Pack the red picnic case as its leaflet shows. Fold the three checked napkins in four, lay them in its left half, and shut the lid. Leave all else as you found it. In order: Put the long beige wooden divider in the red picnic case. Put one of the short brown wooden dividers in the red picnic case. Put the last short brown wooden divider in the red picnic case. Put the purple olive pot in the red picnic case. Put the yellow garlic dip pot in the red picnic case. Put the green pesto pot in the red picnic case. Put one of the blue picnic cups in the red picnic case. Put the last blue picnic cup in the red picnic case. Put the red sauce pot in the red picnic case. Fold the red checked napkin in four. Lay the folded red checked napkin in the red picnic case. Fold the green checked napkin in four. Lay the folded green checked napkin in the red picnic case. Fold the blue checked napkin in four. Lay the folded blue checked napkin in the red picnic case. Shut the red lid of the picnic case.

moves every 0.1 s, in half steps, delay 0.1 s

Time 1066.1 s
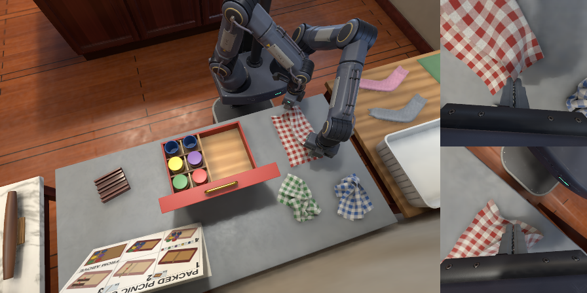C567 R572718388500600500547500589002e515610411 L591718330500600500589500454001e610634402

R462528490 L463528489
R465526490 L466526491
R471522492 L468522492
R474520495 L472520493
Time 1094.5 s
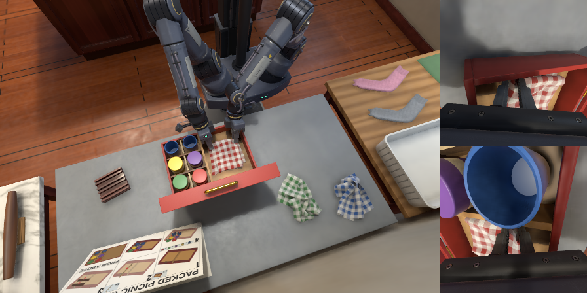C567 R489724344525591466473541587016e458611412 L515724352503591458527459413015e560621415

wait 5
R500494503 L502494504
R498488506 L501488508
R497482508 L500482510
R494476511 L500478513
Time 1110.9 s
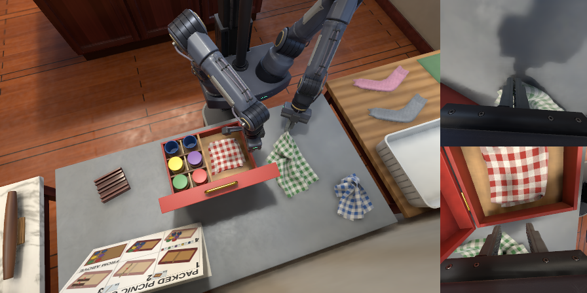C567 R531701335503600501482499598043e480616388 L573721361484592466594504465001e603612433

R549538493498510503500
R547538491499510502500
R542536492499508502500
R536532493499508502500
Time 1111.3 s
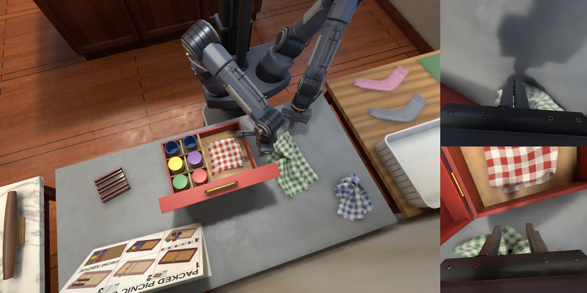C567 R541709333501600500490500599043e490620382 L573721361484592466594504465001e603612433

R531528496500508500500
R521518496500504500500
R514510498500502500500
hold
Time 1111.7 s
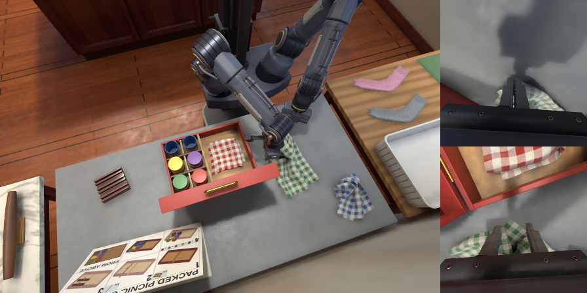C567 R547715332500600501494499600043e495622379 L573721361484592466594504465001e603612433

R502500501
hold
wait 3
R497498500
hold
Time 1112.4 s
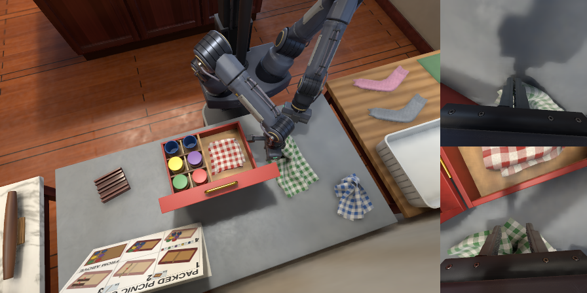C567 R548715331500600501494499600043e495622379 L573721361484592466594504465001e603612433

R499498502
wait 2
R500502503
R502508501
R504518498499500502500
R505526497
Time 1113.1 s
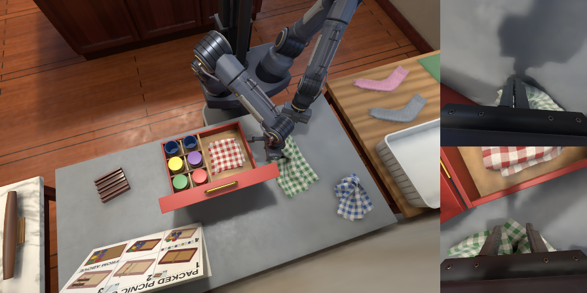C567 R548716331500600500494500600043e496623378 L573721361484592466594504465001e603612433

R507532498
R507534498498502499500
R507534498
R504530498
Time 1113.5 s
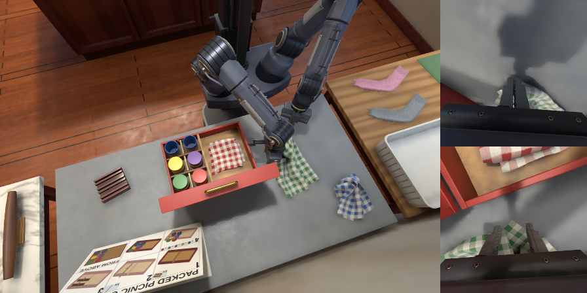C567 R550723330500600500495500600043e499626375 L573721361484592466594504465001e603612433

R502524501
R500516503
R502510501
R500506500
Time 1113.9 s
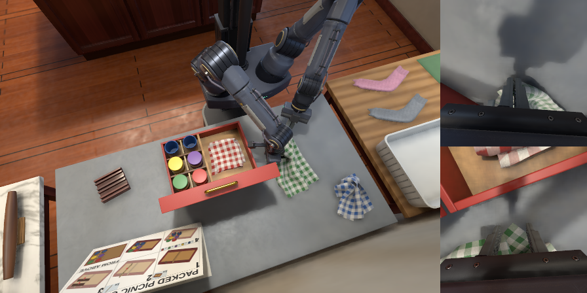C567 R550728330500600500495500600043e500628374 L573721361484592466594504465001e603612433

hold
R499500502
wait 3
R499500502
R499502502
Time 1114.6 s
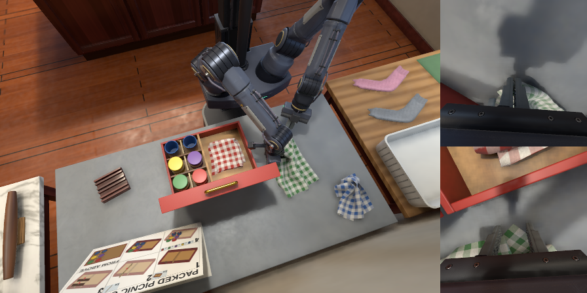C567 R550729330500600500495500600043e500628374 L573721361484592466594504465001e603612433

hold
R499500502500500500495
R499500502
R500502503
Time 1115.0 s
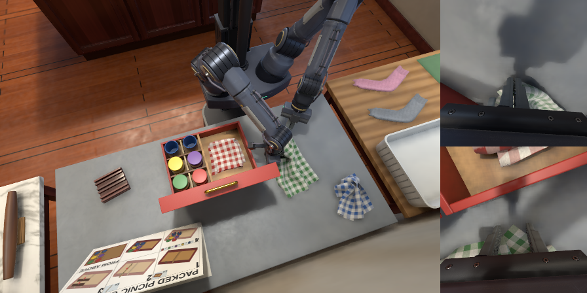C567 R550730330500600500495500600043e500628373 L573721361484592466594504465001e603612433

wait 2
R500500500
R500502500
R500502500500500500497
R499502502500500500509
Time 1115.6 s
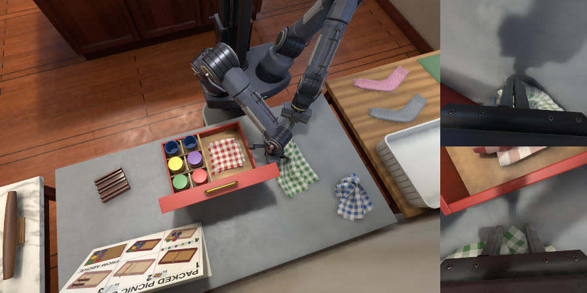C567 R550730330500600500495500600035e501628373 L573721361484592466594504465001e603612433

hold
R499502502499500502497
hold
hold
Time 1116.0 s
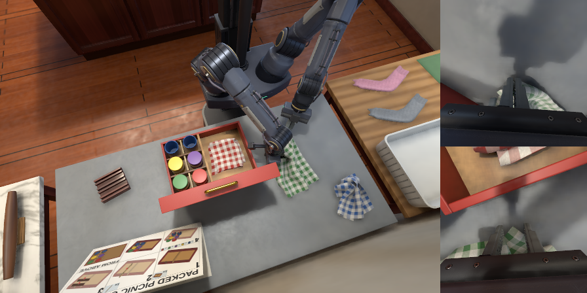C567 R550730330499600500495500600036e501628373 L573721361484592466594504465001e603612433

hold
hold
hold
R497500500500500500494
hold
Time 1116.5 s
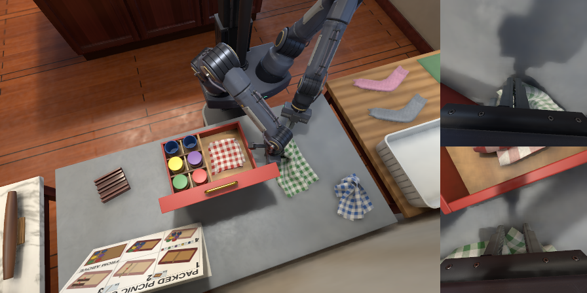C567 R550730330499600500495500600026e501628373 L573721361484592466594504465001e603612433

hold
R499502502
R499502502498500499495
hold
hold
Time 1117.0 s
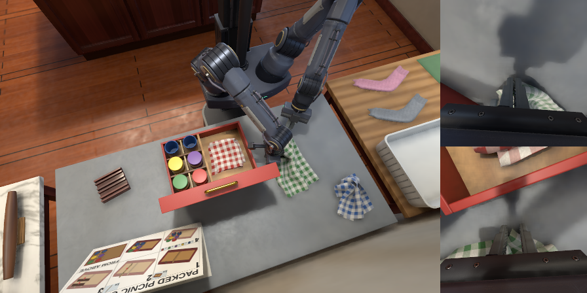C567 R550730330500600499495501600021e500628373 L573721361484592466594504465001e603612433

hold
R499500502500500500494
hold
R497502500
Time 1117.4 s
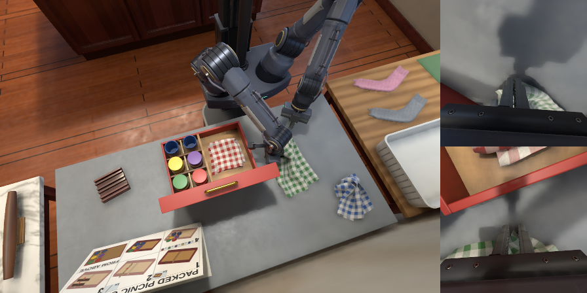C567 R550730330500600500495500600015e500628373 L573721361484592466594504465001e603612433

hold
R497502500499500502495
hold
hold
hold
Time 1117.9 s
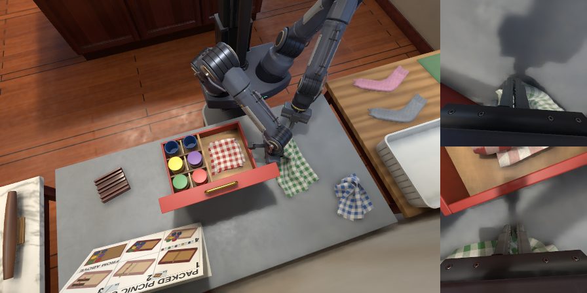C567 R550730330500600500495500600010e501628373 L573721361484592466594504465001e603612433

R500500500500500500497
hold
hold
R499502502
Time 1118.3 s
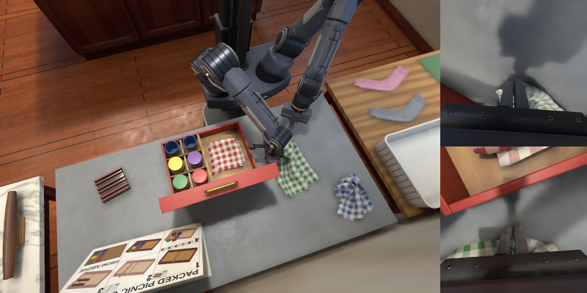C567 R550730330499600500495500600005e501628373 L573721361484592466594504465001e603612433

R497502500498500499495
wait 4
R498500499
hold
R498502499
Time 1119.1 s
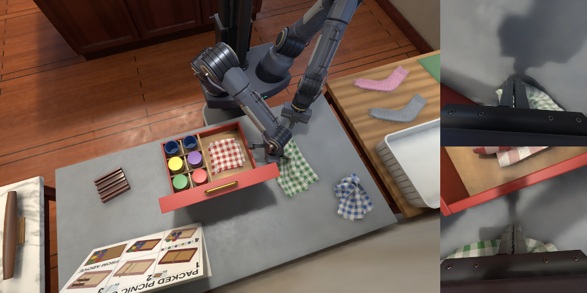C567 R550730330500600500495500600002e500628373 L573721361484592466594504465001e603612433

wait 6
R499498502500502500500 L500498500
R499494502 L502494501
R500486503500502500500 L502490501501500498500
R502478504500502500500 L502486501
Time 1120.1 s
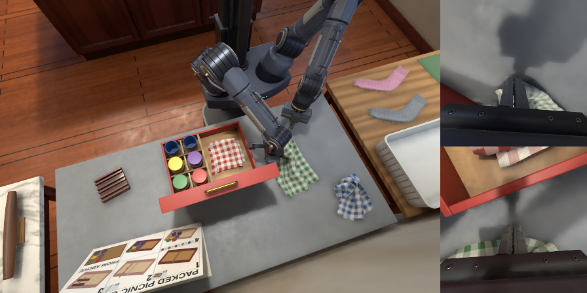C567 R550729330500600500496500600002e500628374 L573721361484593466594504466001e603612434

R503472505500504500500 L504482498504500498500
R505468504500506500500 L507476498505500497500
R505460504500508500500 L512470497505500497500
R506454502500508500500 L517462495505502497500
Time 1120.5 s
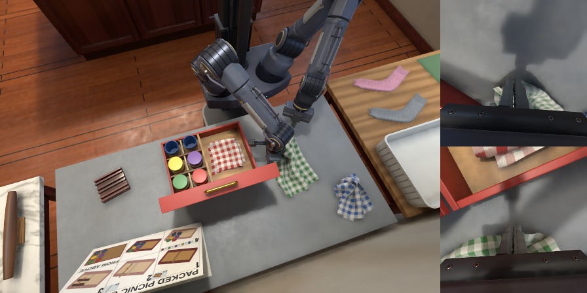C567 R551723331500600500500500600002e499625376 L574716360486594469594503466001e604612436

R509442502500510500500 L525450491507502495500
R510438503500512500500 L529446489509504495500
R510432503500512500500 L531440486509504495500
R510430503500514500500 L534438486508504493500
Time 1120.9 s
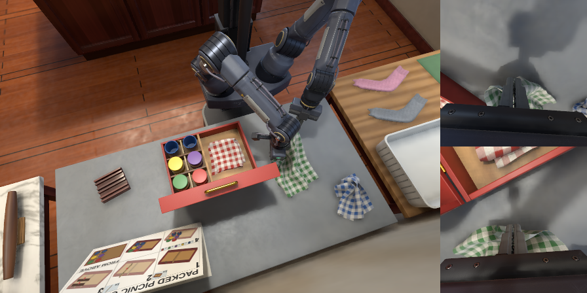C567 R553711331500600500508500600002e498622380 L580706358488596474593502464001e605611439

R512430501500514500500 L533440488508504493500
R512430501500514500500 L534438486508502493500
R512432501500514500500 L532438485508502493500
R509430502500514500500 L531438486508504493500
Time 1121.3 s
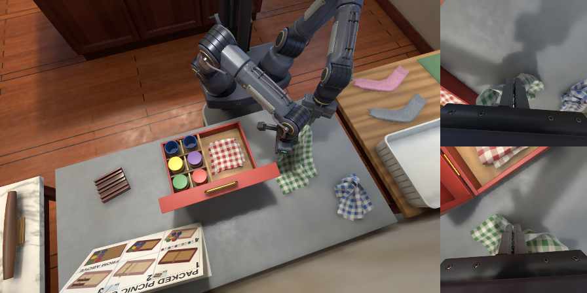C567 R555696331500600500518500598002e499620383 L587693355492598480593500462001e606611440

R509432502498514499500 L528438487508504493500
R510434500498514499500 L525440484507504495500
R508434499497514500500 L524440483505504494500
R508436499496514499500 L524442483505504494500
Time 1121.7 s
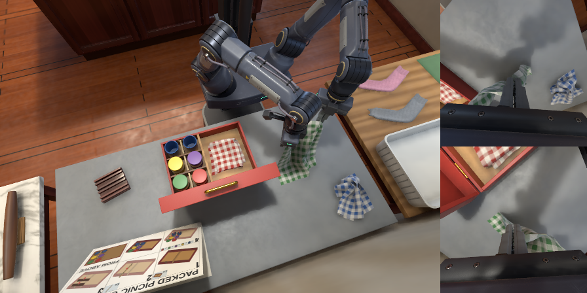C567 R558682331501600499528501596002e500619385 L593679351495599486591498459001e605612437

R507436501496514499500 L522440482505504494500
R507436501497512498500 L521440483505504497500
R508438499497514498500 L521440483505504497500
R508438499496514499500 L521442483504504495500
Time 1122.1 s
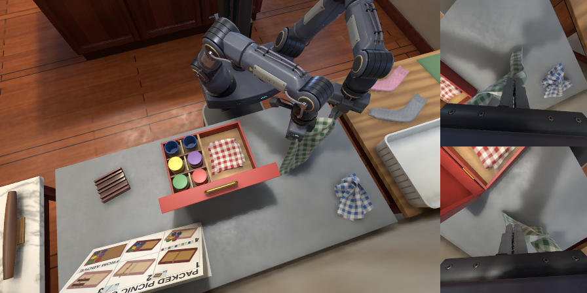C567 R560668330502600496537503593002e503619387 L599666347498599490590497456001e604614430

R507444501497512500500 L518448486504504495500
R504452501498510499500 L516456490504504495500
R502466501498508499500 L512468491
R502476501 L507478495502502497500
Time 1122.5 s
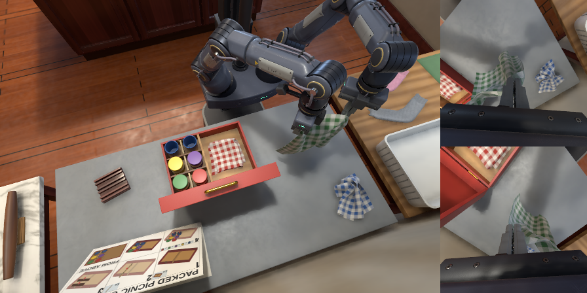C567 R561657330502600494545505589002e507620387 L603656344501600493589496454001e602616424

R502488501 L501490498
R499496502500502500500
hold
hold
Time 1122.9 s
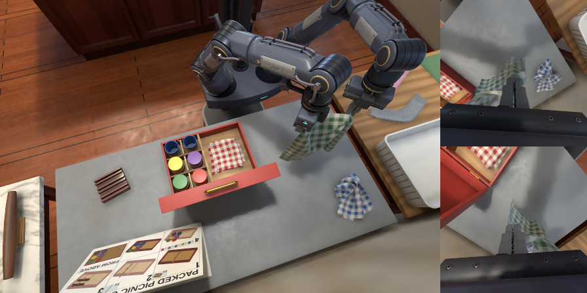C567 R562655330502600494547505588002e508620387 L603654343502600494588495453001e602617423

hold
hold
hold
hold
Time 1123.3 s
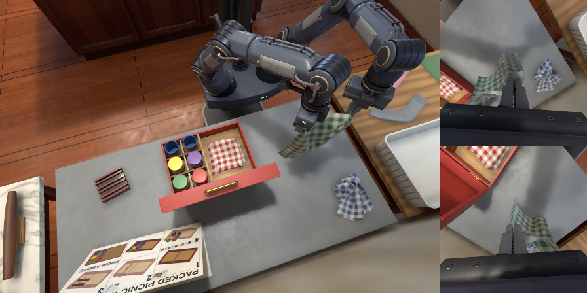C567 R561655330502600494547505588002e508620387 L603654343502600494588495453001e602617423

hold
hold
hold
hold
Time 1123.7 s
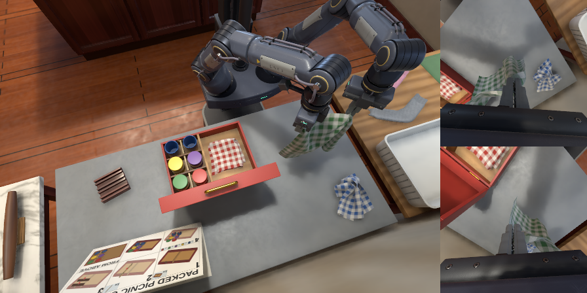C567 R561655330502600494547505588002e508620387 L603654343502600494588495453001e602617423

hold
hold
hold
hold
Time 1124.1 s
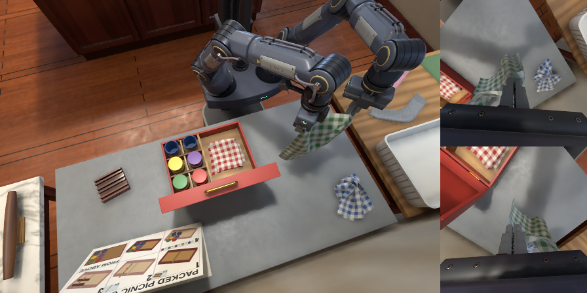C567 R561655330502600494547505588002e508620387 L603654343502600494588495453001e602617423

hold
hold
hold
hold
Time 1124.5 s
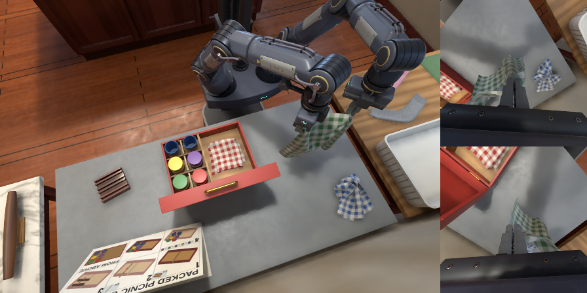C567 R561655330502600494547505588002e508620387 L603654343502600494588495453001e602617423

hold
hold
hold
hold
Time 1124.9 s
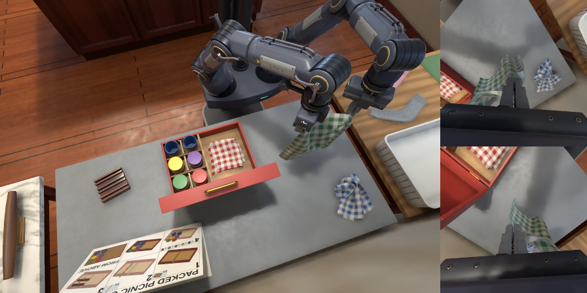C567 R561655330502600494547505588002e508620387 L603654343502600494588495453001e602617423

hold
hold
hold
hold
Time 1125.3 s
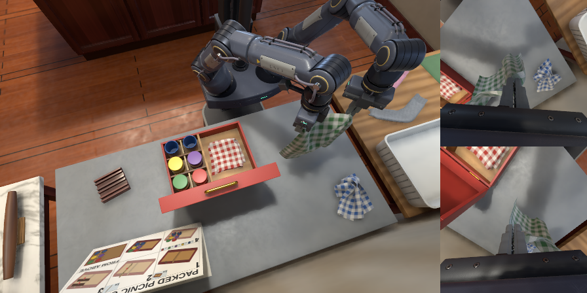C567 R561655330502600494547505588002e508620387 L603654343502600494588495453001e602617423

hold
hold
hold
hold
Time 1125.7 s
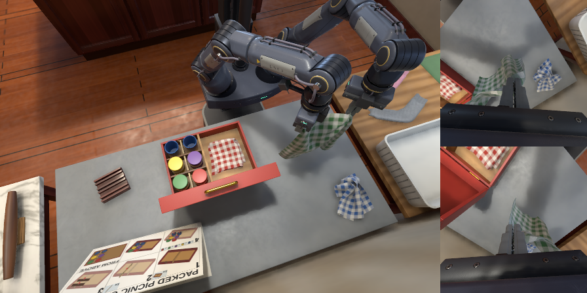C567 R561655330502600494547505588002e508620387 L603654343502600494588495453001e602617423

hold
hold
hold
hold
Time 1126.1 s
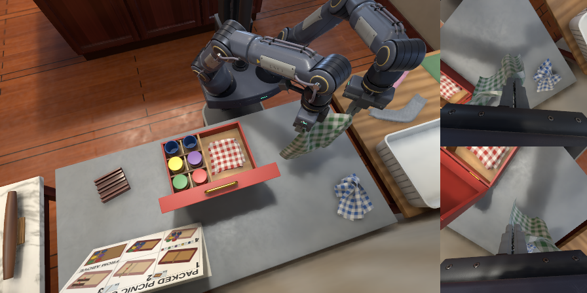C567 R561655330502600494547505588002e508620387 L603654343502600494588495453001e602617423

hold
hold
hold
hold
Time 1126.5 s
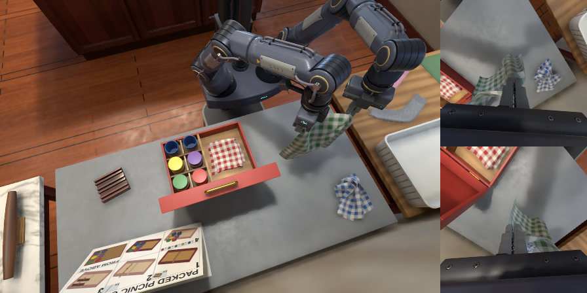C567 R561655330502600494547505588002e508620387 L603654343502600494588495453001e602617423

hold
hold
hold
hold
